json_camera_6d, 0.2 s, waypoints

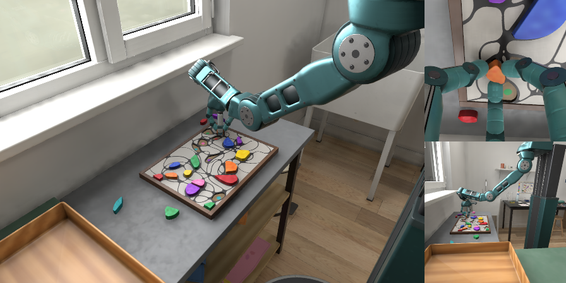R 30 -47 1144, 1 82 58, -89 27 -37, 17, tips 0 -18 152, 15 8 152, -14 8 151. Base. Camera 1447, -1 -81 -58
{"arm": {"position": [0.030, -0.047, 1.144], "rotation": [0.456, 0.510, -0.730, -0.890, 0.270, -0.367], "gripper": 0.017, "thumb": [0.000, -0.018, 0.152], "index": [0.015, 0.008, 0.152], "middle": [-0.014, 0.008, 0.151]}, "base": [0.000, 0.000, 0.000]}

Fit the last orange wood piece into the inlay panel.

{"arm": {"position": [0.030, -0.044, 1.146], "rotation": [0.457, 0.511, -0.728, -0.889, 0.268, -0.371], "gripper": 0.003, "thumb": [0.000, -0.016, 0.151], "index": [0.011, 0.006, 0.150], "middle": [-0.009, 0.006, 0.149]}, "base": [0.000, 0.000, 0.000]}
